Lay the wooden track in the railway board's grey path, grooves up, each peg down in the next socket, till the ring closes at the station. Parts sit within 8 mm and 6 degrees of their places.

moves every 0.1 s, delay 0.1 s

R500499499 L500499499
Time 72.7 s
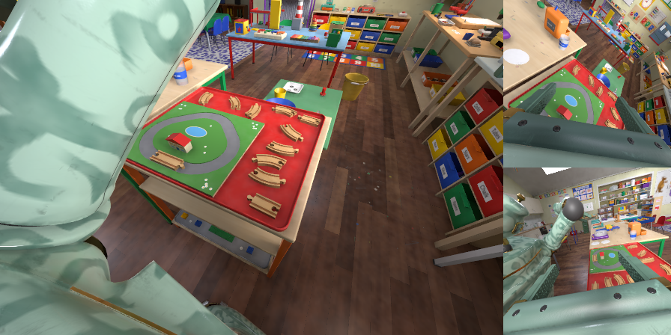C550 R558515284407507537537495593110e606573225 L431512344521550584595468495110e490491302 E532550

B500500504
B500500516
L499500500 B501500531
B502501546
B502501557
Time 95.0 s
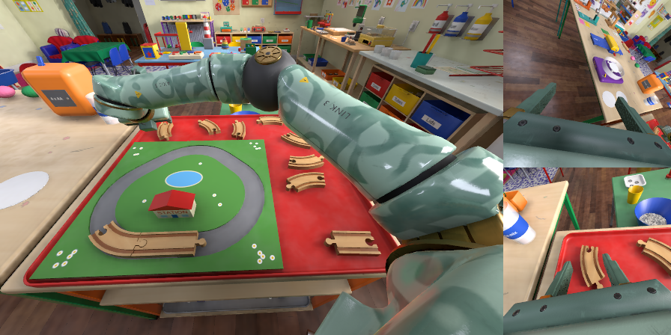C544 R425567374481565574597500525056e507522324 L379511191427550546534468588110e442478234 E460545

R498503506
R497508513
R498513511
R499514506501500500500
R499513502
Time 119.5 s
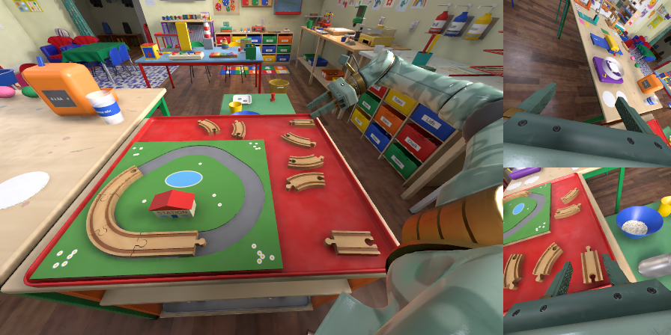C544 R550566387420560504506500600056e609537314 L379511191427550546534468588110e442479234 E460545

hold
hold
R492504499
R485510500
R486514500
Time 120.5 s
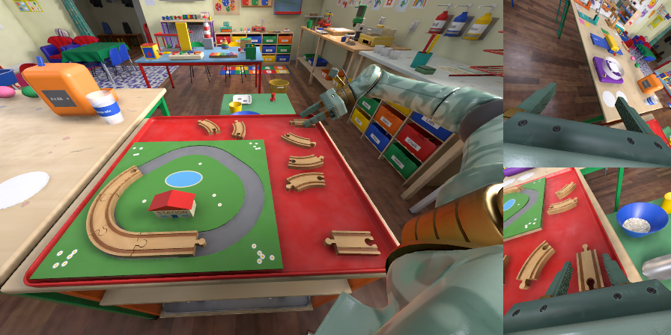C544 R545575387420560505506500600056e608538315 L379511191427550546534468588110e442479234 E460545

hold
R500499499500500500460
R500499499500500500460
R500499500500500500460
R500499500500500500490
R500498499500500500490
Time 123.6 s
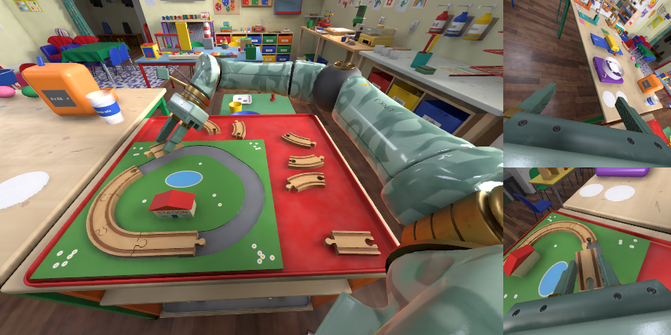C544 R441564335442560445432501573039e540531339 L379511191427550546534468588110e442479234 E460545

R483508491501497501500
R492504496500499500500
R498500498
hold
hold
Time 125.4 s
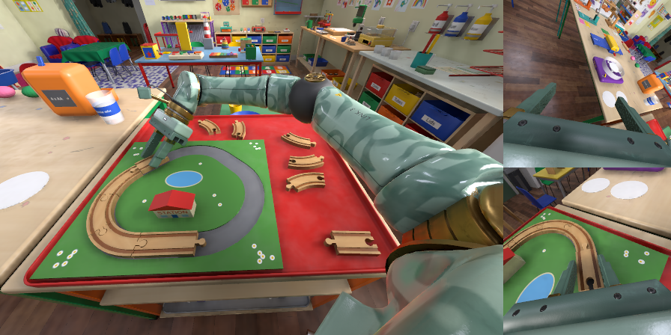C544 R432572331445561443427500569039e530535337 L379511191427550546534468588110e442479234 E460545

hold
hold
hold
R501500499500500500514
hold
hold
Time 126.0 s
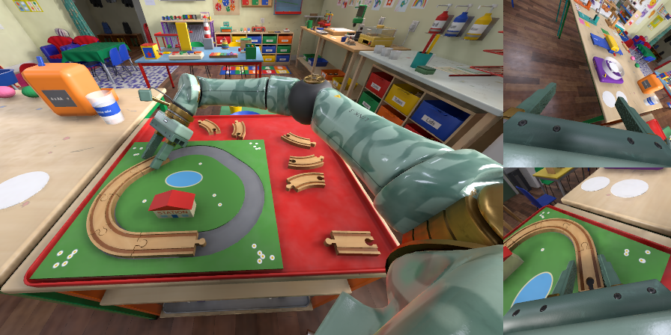C544 R432573331445561443427500569053e530536337 L379511191427550546534468588110e442479234 E460545

hold
R502495499
R507488499500501500500
R517483498500503500500
R530482496500505500500
R542484495500507500500e554488506
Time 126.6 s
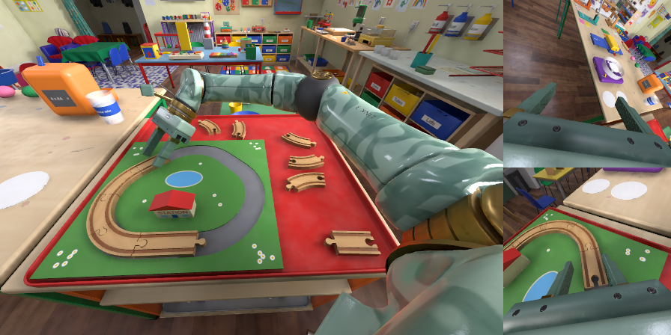C544 R436570331444561444429500570053e535534338 L379511191427550546534468588110e442478234 E460545

R548487495501508500500
R551490494501508499500
R552493493500508499500
R552495493500509499500
R552496494500509499500
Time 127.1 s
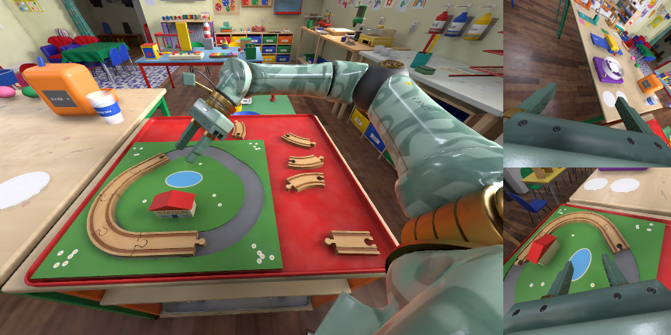C544 R461564327436562453441499580053e567530338 L379512191427550546534468588110e441479234 E460545

R553497494500508499500
R553498493500508499500
R553499493500508499500
R552499494500508499500
R552500494500509499500
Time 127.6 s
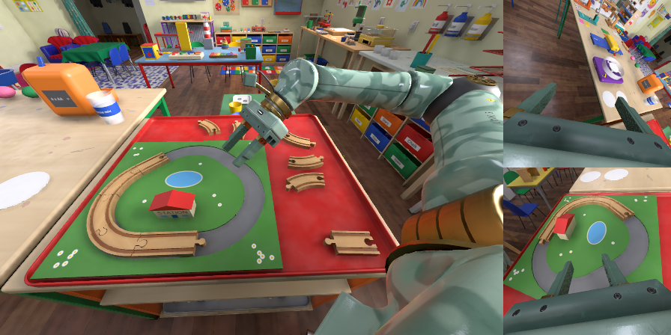C544 R489563324430562465455499589053e598534324 L379512191427550546534468588110e441479234 E460545

R553502494500509499500e545518453
R554503495500508499500e539521450
R554504496500508499500e533521446
R551504496500508499500e527518446
R547505496499508499500
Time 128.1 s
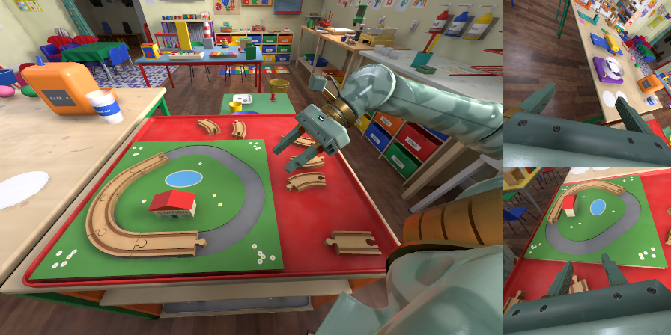C544 R518563320425562478471499596053e620543297 L379511191427550546534468588110e442478233 E460545

R539506497499506499500
R528506497500504499500
R517504498500502499500
hold
R502500500500500499500
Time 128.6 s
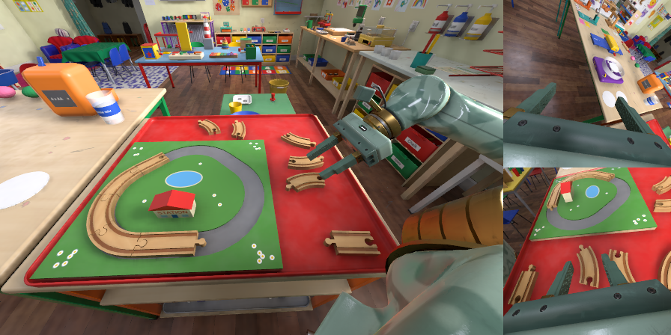C544 R535566319424563486481500598053e627548276 L379511191427550546534468588110e441479234 E460545

hold
hold
R493505498
R486511496
R487515496e497503507
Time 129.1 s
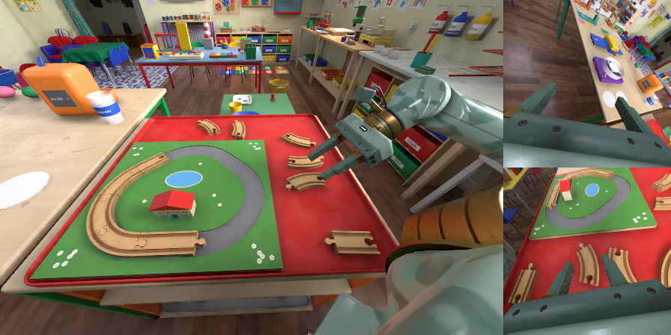C544 R534567319424563486481500598053e627547277 L379511191427550546534468588110e441479234 E460545

R493516498
R497515499
R500512499
R500506499
hold
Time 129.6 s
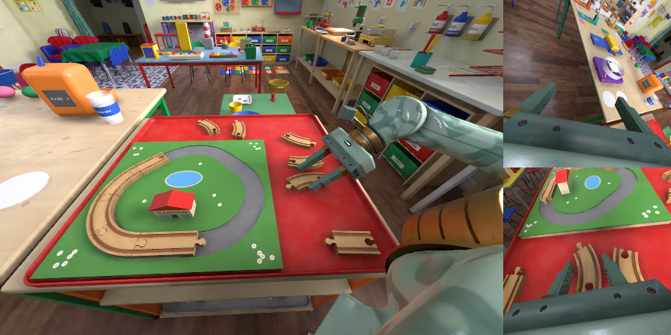C544 R530575317424563485481500598053e627548278 L379511191427550546534468588110e442479234 E460545

hold
R501499500500500500460
R501500500500500500460
R500500500500500500460
R500500499500500500490
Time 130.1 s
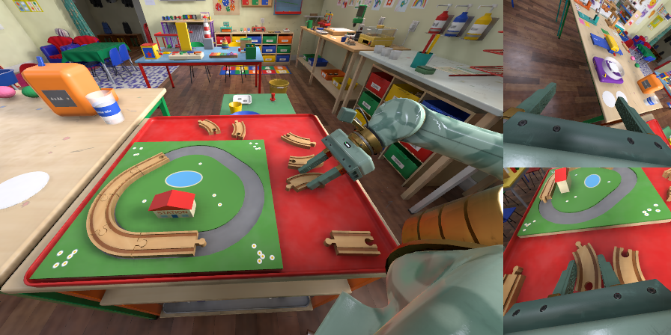C544 R531576318424563485481500598039e627548278 L379511191427550546534468588110e442479234 E460545

R500498499500500500490
R498491500500499500490
R493483502
R482477505500499500500
R471474507500498500500
R460477509500497501500e482491549
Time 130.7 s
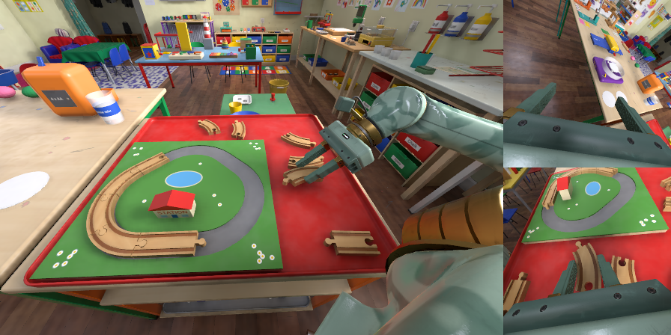C544 R527570319425564484480500598039e625546284 L379511191427550546534468588110e441479234 E460545

R454482510500497501500
R451486512500497501500
R450490513500496501500
R450494515501496501500
R451496516501497501500
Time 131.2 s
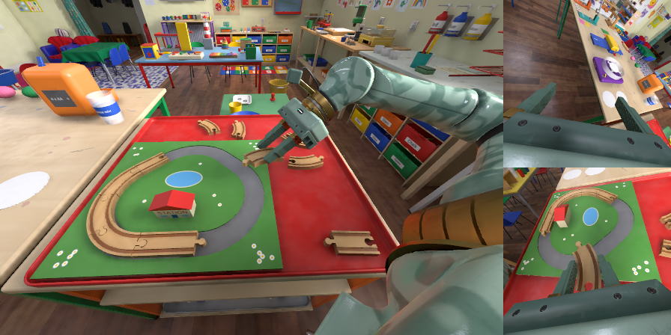C544 R502561325426564479473501596039e610538312 L379511191427550546534468588110e442479234 E460545

R451498516500497501500
R451500517500497501500
R451503517501497500500e453487526
R451505517501497500500
R451506517501497501500
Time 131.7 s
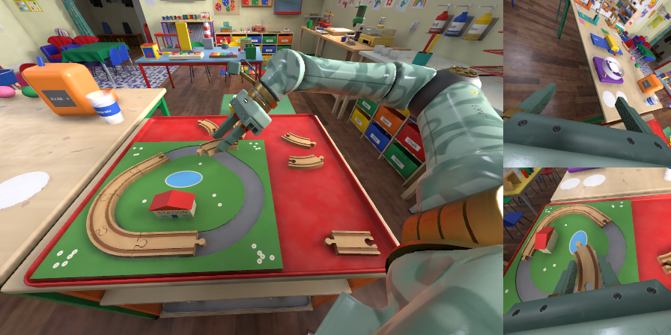C544 R476560334428564473466501594039e586529331 L379511191427550546534468588110e442479234 E460545

R452509516500497501500
R457512515500497501500
R462514513501497500500
R473513510
R483511507
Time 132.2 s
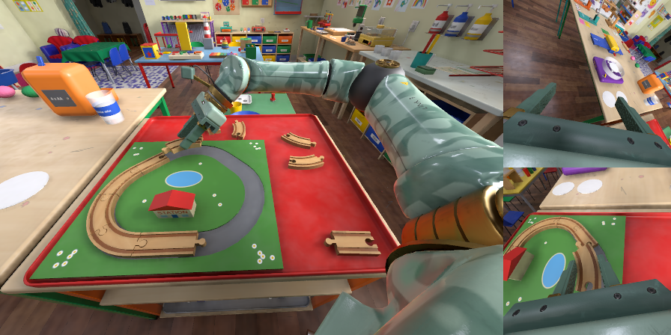C544 R451565342430564468459500591039e559530339 L379511191427550546534468588110e442479234 E460545

R493506504500500501500
hold
hold
hold
hold
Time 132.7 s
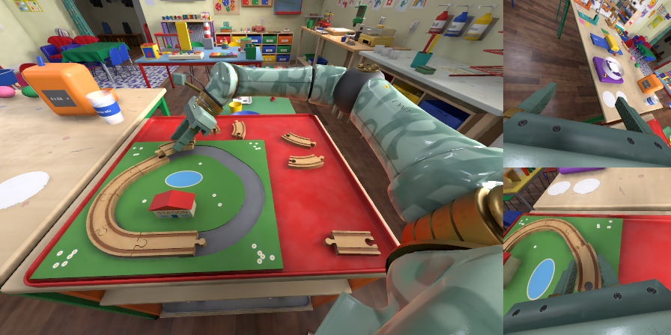C544 R446568344429563468459500591039e554532339 L379511191427550546534468588110e442478234 E460545

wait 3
R502501500
R503503501501501499500
R502503501
R501502500500500500500
R500503499
R500503499
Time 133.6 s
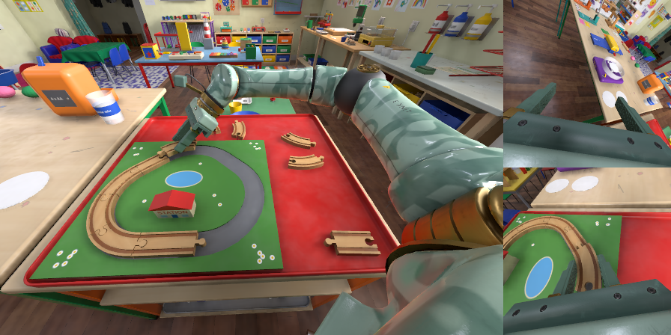C544 R447570345430564469460500592039e555532339 L379511191427550546534468588110e442479234 E460545

R501504499
R501505499
R500506500
R500505500
hold
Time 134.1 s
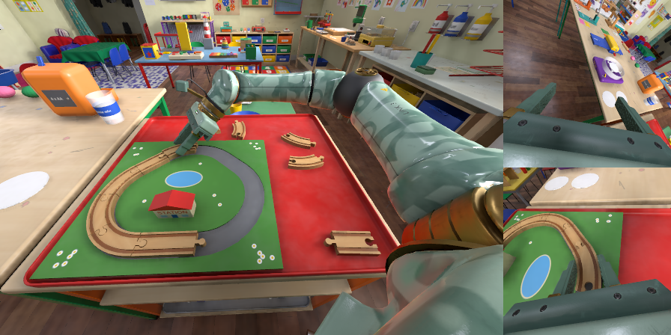C544 R447573344430564469460500591039e555533339 L379511191427550546534468588110e442479234 E460545

R501500499
hold
hold
R500500500500500500514
hold
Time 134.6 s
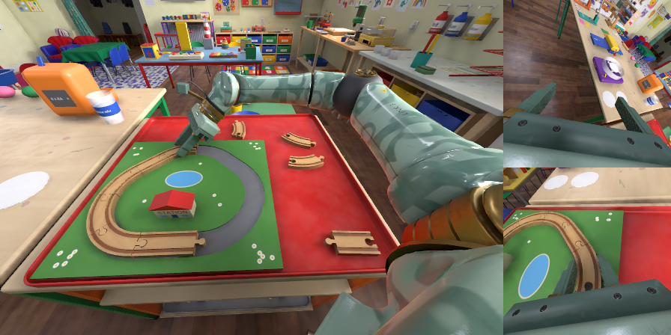C544 R447573344429564469460500591041e555534339 L379511191427550546534468588110e442479234 E460545

hold
hold
R501497500
R501491501500502500500e503491499
R502485504500505500500
R504483508500509500500
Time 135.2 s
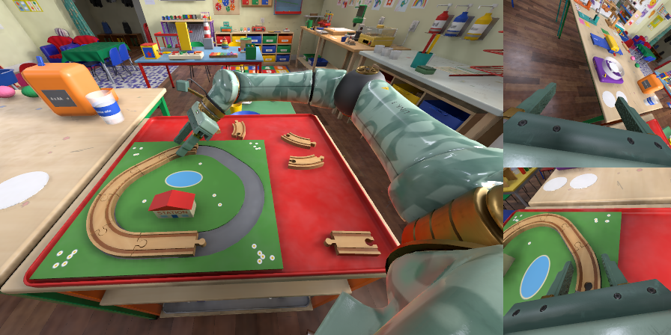C544 R447571345429564471462500592053e555533339 L379511191427550546534468588110e442479234 E460545

R505485512500513501503
R506487516500517501500
R508489517500518500500
R508492517500518500500
R508494517500518501500
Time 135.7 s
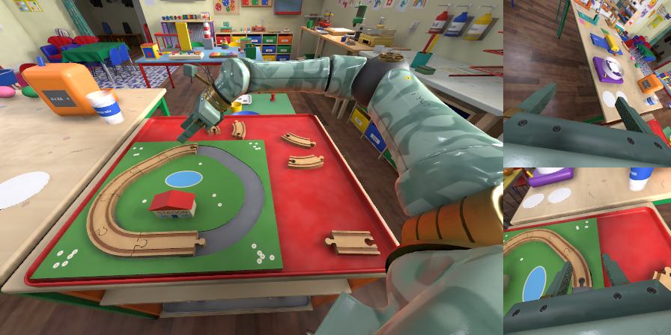C544 R450565353423563491489500599056e562527338 L379511191427550546534468588110e442479234 E460545

R508496517500518501500
R508496517500518500500
R509497517500519500500
R509498517500519501500
R509499517501519501500e503489497
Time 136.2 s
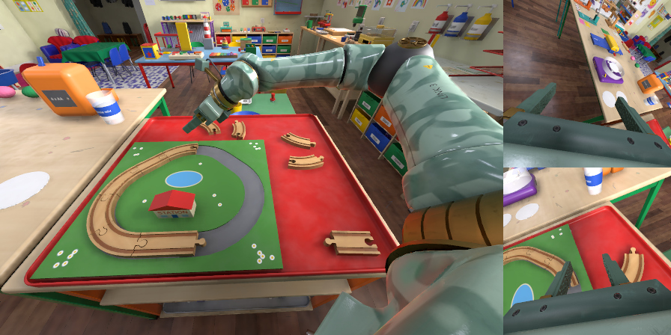C544 R455563362424562518523500597056e567521336 L379511191427550546534468588110e442479234 E460545

R510500517501518501500e500492498
R510500517500518501500e500496499
R510501517500519501500e497498500
R510503517500519500500
R510503516501518500500
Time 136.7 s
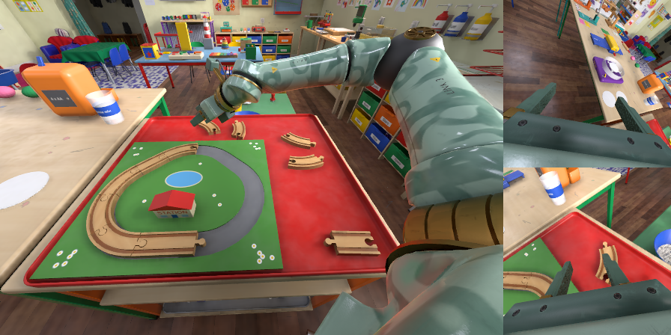C544 R460564372433561543554500584056e567518335 L379511191427550546534468588110e442479234 E460545

R510503515501517501500
R508504513501515501500
R507505510500512500500
R505504506500508500500
hold
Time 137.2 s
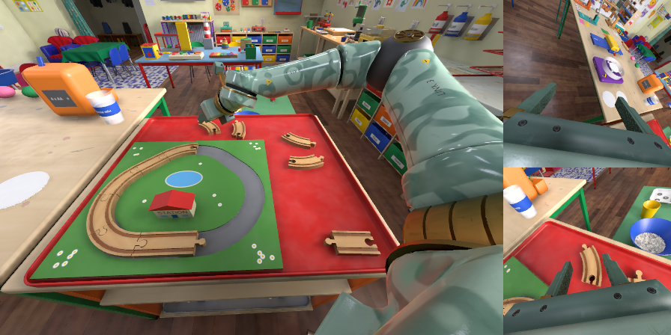C544 R465566379447560560575500566056e564519336 L379511191427550546534468588110e442479234 E460545

R501500500
hold
hold
R496504506
R492510511
R492515509
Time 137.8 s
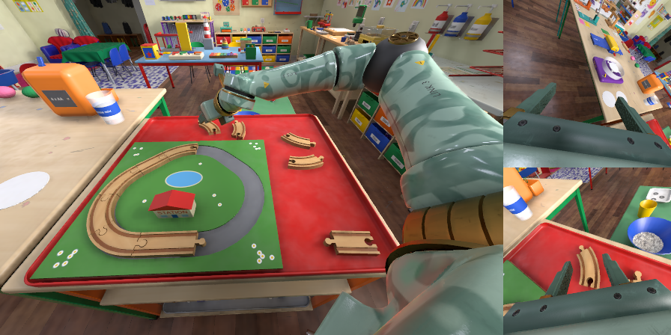C544 R464568381448560561576500565056e563519337 L379511191427550546534468588110e441479234 E460545

R495516505e492505502
R498514502
R500510500
R501505499
hold
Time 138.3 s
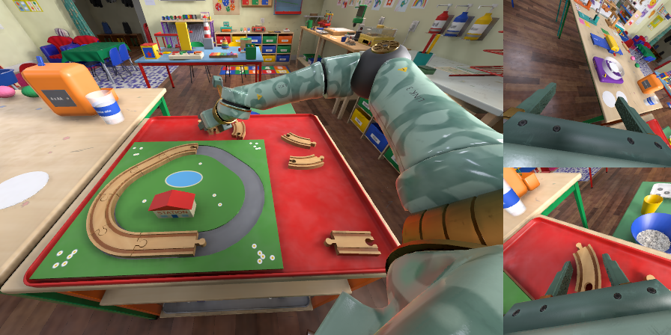C544 R462576383448560561576500565056e559523338 L379511191427550546534468588110e442478234 E460545

hold
R500499500500500500460
R500500500500500500460
R501499500500500500460
R501499499500500500490
R500498499500500500490
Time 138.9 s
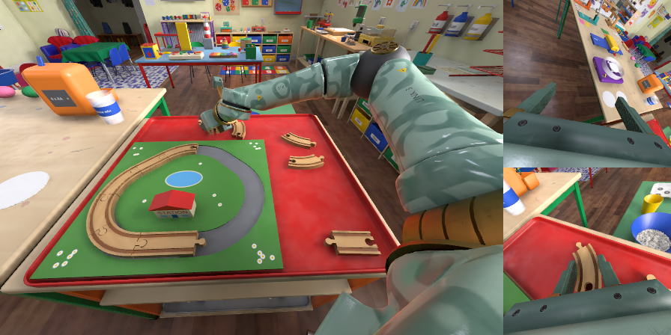C544 R462576383448560561576500565039e559523338 L379511191427550546534468588110e442478234 E460545

R500491499500500500490
R501481496500499500500
R503471487500495500500
R504467478500491500500
R506471467500487500500e524487493
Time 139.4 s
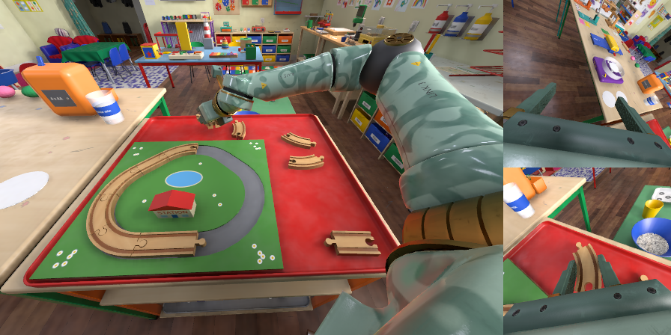C544 R463567380445560558573500569039e562520337 L379511191427550546534468588110e442478234 E460545

R507480458500483500500e527491493
R508490454500482500500
R509500454500482500500
R508510456500482500500
R507517461499484500500
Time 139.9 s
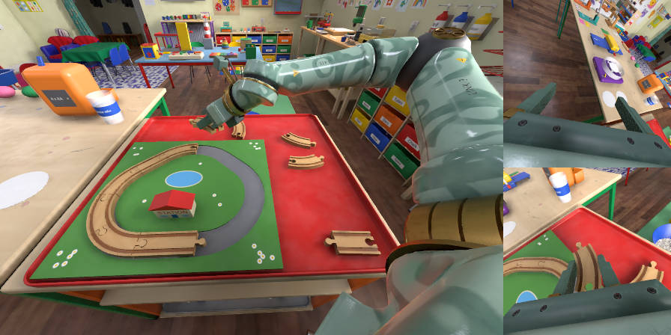C544 R467561357430560539549499587039e575518333 L379511191427550546534468588110e442478234 E460545

R505518473499489500500
R503515484500494500500
R501509492
R501503498500499500500e500499500
Re500496499
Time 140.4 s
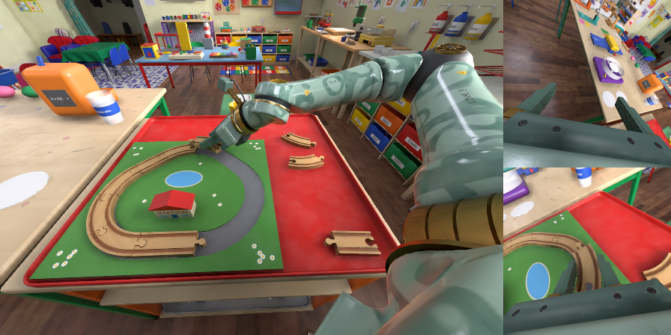C544 R468568347425560529536500593039e581523332 L379511191427550546534468588110e442478234 E460545

hold
R500498499
hold
hold
hold
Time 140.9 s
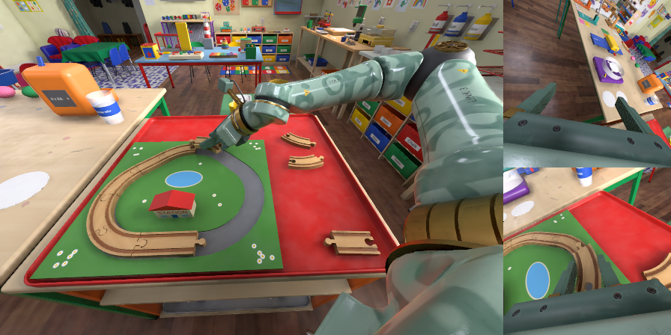C544 R468568347425560529536500593039e580522332 L379511191427550546534468588110e442479234 E460545

hold
R500502499
R499504498
R499505498
R500505499
R501506500
R501507500
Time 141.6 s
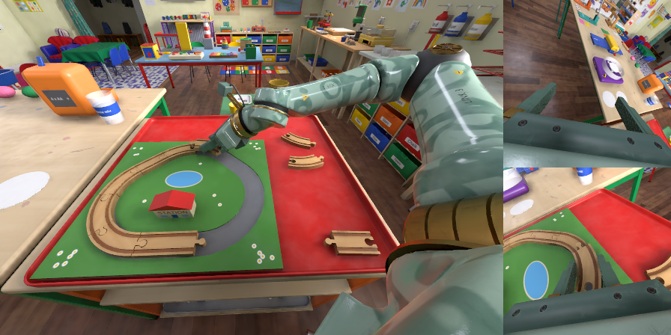C544 R468570346425560529536500593039e580523333 L379511191427550546534468588110e442479234 E460545

R500507500
R500506499
R501503499
hold
hold
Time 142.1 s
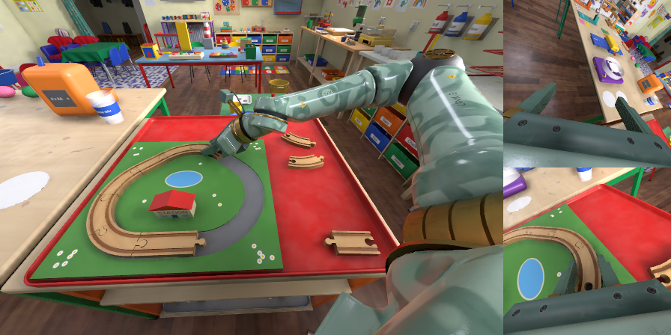C544 R468574346425560529536500593039e580525333 L379511191427550546534468588110e442479234 E460545

hold
R500500500500500500514
hold
hold
hold
R500496499
